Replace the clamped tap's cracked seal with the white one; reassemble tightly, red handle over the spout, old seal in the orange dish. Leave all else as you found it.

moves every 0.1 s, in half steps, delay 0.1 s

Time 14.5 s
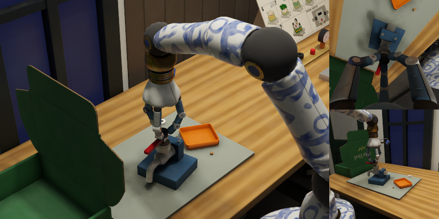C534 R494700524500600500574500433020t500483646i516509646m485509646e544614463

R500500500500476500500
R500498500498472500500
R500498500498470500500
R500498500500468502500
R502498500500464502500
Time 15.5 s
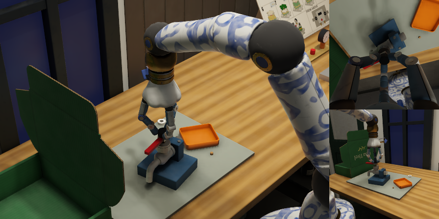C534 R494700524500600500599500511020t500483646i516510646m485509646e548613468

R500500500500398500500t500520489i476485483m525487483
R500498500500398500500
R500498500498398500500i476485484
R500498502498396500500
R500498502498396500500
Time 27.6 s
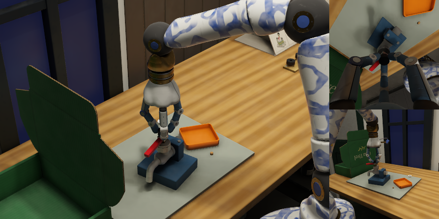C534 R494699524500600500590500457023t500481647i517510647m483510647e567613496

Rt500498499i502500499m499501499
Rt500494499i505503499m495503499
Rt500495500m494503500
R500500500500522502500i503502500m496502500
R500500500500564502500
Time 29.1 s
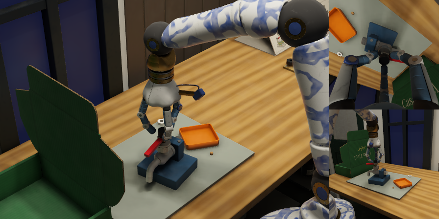C534 R494699524500600500419500442035t500475647i522513646m478513647e562611487

R500500500502608500500
R500500500502608500500
R500500500502608500500
R500500500502608500500
R500498500500608502500
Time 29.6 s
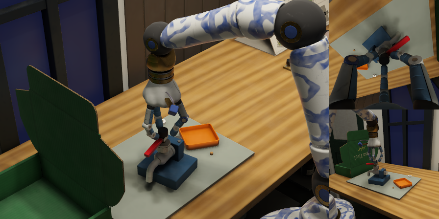C534 R494699524501600500408500540035t500475647i522513646m478513647e560611484

R500498500500608502500
R502500500502608500500
R500500500502608500500
R500498500502608500500
R500500500500608500500
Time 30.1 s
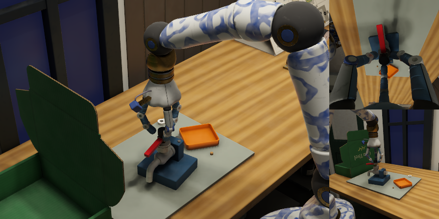C534 R494699524500600500487500599035t500475647i522513646m478513647e559610481

R500500500500608502500
R500500500502608500500e499500496
R500498500502608500500
R500500500502608500500
R500500500502608500500
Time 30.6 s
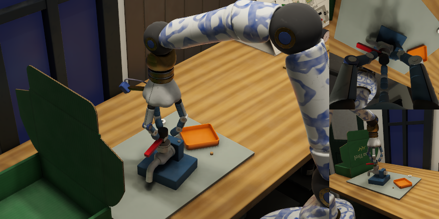C534 R494699524500600500578500562035t500475647i522513646m478513647e557611480

R500500500500608500500
R500498500502608501500
R500498500502608500500
R502500500500594500500t500505500i497498501m505497500
R500502500500566500500
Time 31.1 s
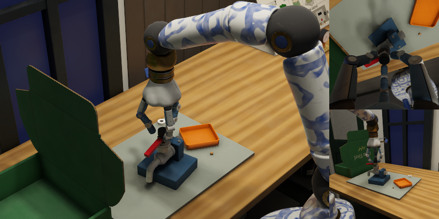C534 R494699524500600500595500469033t500476647i521512646m479513647e556611477

R500500500502544500500t500506500i496498500m505497500
R500500500500536500500t500505500i495497500m505497500e482502477
R502502500500536500500t500505500i495497500m505497500e460508454
R500500498500536498500t500500499i495497500m501499500e447516439
R500498500500528500500t500506497i494497497m507496496e455518449
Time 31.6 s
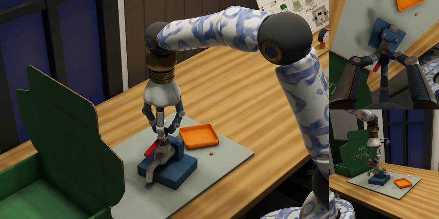C534 R494700524500600500576500435022t500481648i517509648m484510648e548612468

R500498500t500515493i484492490m516490490
Rt500521490i476487484m523485484
Rt500522489i475486483m525484483
R500496500t500522488i474485482m525484482
R500496500502476500500m525484483
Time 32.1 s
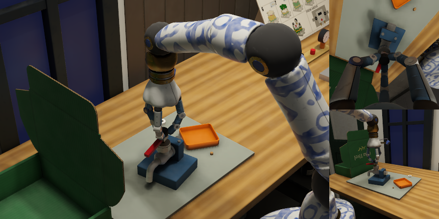C534 R494700524500600500573500431018t500483646i515509646m486510646e546614465

R500496500500432500500
R500496500500400500500
R500496500500392500500
R500496500500392500500
R500496500498390500500
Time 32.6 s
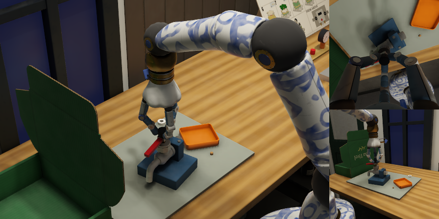C534 R494700524501600500599499510018t500483646i515510646m486510646e549612469

R500496500498390500500i476484482m524483483
R500496500498392500500
R500496500499392502500
R500496500500390502500
R500496500500390500500
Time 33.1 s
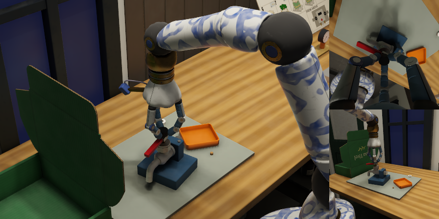C534 R494700524500600500541500591018t500483646i514509646m486509646e552611473

R500496500498390500500
R500496500498392500500
R500496500500392500500
R500496498498390500500
R500496498498390500500
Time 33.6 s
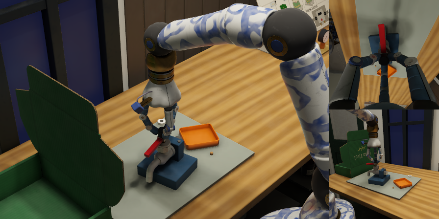C534 R494700524500600500442500582018t500483646i514509646m486509646e554611476

R500496500498392500500i477483483m524483483
R500496500498392500500
R500496500498390500500
R502496500500390500500
R502496500500390500500
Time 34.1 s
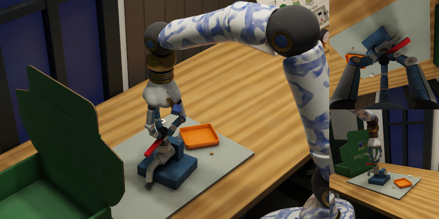C534 R494700524500600501400500492018t500483646i514509646m486509646e557611478

R502496500498392500500
R502496500498392499500
R502496500500390498500
R500496500498390500500
R500496500498392500500
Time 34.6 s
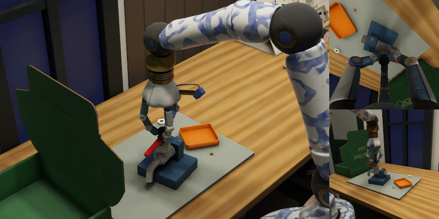C534 R494700524500600500457500410018t500483646i514509646m486509646e558611481

R500496500500390500500
R500496500500390500500i477482483m523482483
R500496502498392500500e503500503
R500496502498392499500
R500496500500406500500
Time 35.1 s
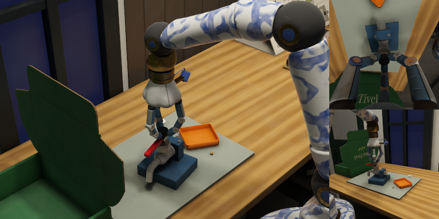C534 R494700523500600500555500417018t500483646i514509646m486509646e559611483

R500496500500436500500
R500498500500456500500e514502524
R500498500500462500500t500519490i480483485m520483486e531508552
R500498502500468500500t500516492i483485488m516485489e537512563
R500498502500474500500t500515493i485488490m515488491e531514554
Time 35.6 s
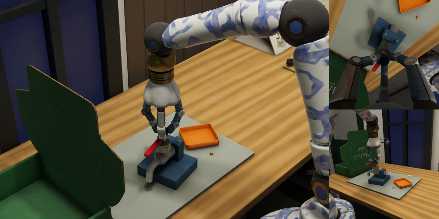C534 R494699523500600500587500451018t500482646i514509646m485509646e565612492

R500498502500484500500t500507497i493493496m508493496e518512535
Rt500501500i500499500m501500500
R498498500t500499500i501500500m500500499
Rt500499499i501500499m500500499
R500500500t500498499i502500499m499500499
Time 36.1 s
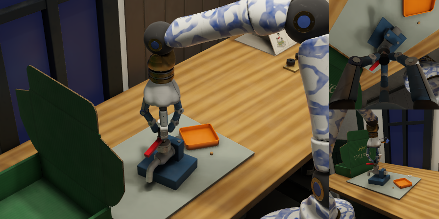C534 R494699524500600500590500457023t500481647i516511647m483511647e568614496

Rt500497499i503501499m498501499
Rt500495500i506502500m495502499
R500500500500506500500i505502501m495502500
R500500500500542500500
R500500498500584500500m499500500
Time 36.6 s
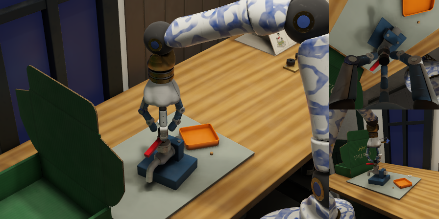C534 R494699524500600500584500445034t500475646i522512647m478513646e567613496

R500500500502604500500
R500498500502608500500
R500498500502608500500
R500500500502608501500
R500500500500608502500
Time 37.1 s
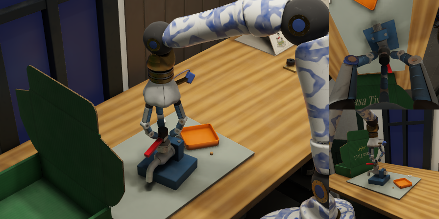C534 R494699524500600501498501400034t500475646i522513647m478513646e564612491

R502500500500608500500
R500500500500608500500
R500500500502608500500
R500498500502608500500
R500500500500608500500
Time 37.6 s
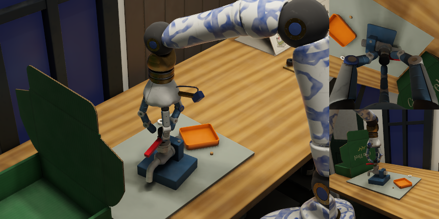C534 R494699524500600501413500451034t500475646i522513647m478513646e562611487

R500500500500608500500
R500500500502608500500
R500500500502608500500
R500500500500608500500
R500500500500608502500
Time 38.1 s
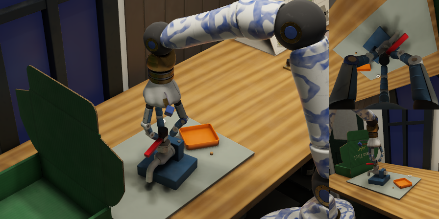C534 R494699524500600500413500549034t500475646i522513647m478513646e560611484

R500498500502608500500
R502498500502608500500
R500500500502608500500
R500500500500608500500
R500500500500608502500
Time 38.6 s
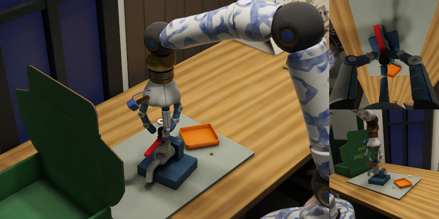C534 R494699524500600500497500600034t500475646i522513647m478513646e558611481

R500500500502608501500
R500500500502608500500
R500500500500608500500
R500500500500608500500e497500497
R502498500502608500500
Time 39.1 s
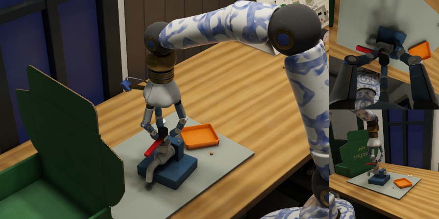C534 R494700524500600500584500554034t500475646i522513647m478513646e557611479

R500500500502608500500
R500500498502608500500
R500500500500604500500t500502500i497499499m501499500
R500500500500580500500t500504500i495497499m504498500
R500500500502552500500t500504500i495497500
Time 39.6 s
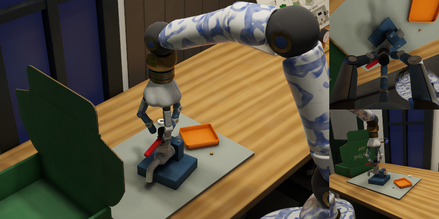C534 R494700524500600500593500464031t500477646i520512646m479512646e555611477

R500500500502540500500t500504500m504498500e491500490
R500502500500536500500t500504500i496498500m504498500e472506468
R500502498498536500500t500504500i496498500m504498500e452514445
R500498498500534500500t500499500i496498500m499500500e447518440
R500496500502520500500t500503498i495497497m503497498
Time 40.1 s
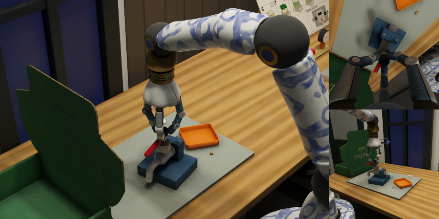C534 R494700524500600500574500433023t500480647i517509647m483510647e547613467

Rt500510496i487494493m510493495e487506487
Rt500515493i480490488m517490490
Rt500515493i480490488m518491490
R502498500500492500500
R502498500500454500500t500513494i481489488
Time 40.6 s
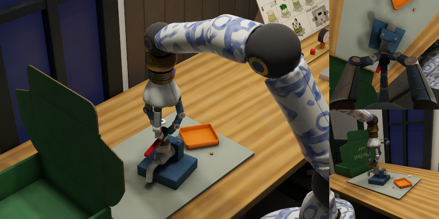C534 R494700524500600500574500433019t500483646i515509646m485508645e546614465

R500498500500414500500
R500498500498396500500
R500496500498392500500
R500498500500392500500
R500498500500392500500
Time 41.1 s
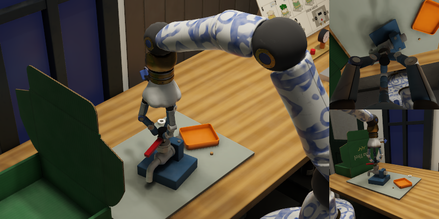C534 R494700524500600500598500520019t500483646i515509646m485508645e549612469

R500496500498392500500
R500498500498392500500
R500498500500392500500
R500498500500392500500
R500498500498392500500m518493491
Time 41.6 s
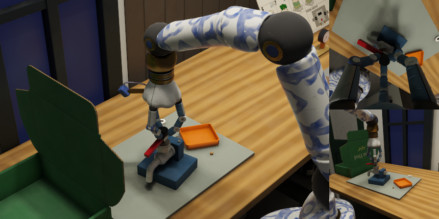C534 R494700524500600501534499594019t500483646i515509646m485508645e552611473

R500498500498392500500
R500498500498392500500
R500498500498390500500
R500498500500390500500
R500498500500392500500
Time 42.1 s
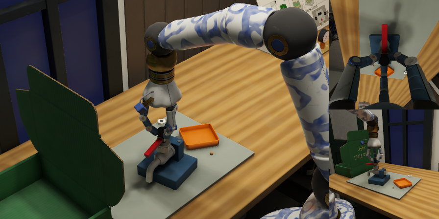C534 R494700524500600500436500577019t500483646i515509646m485508646e555611476

R500498500498392500500
R500498500498392500500
R500498500500392500500
R500498500500392500500
R500498498498392499500
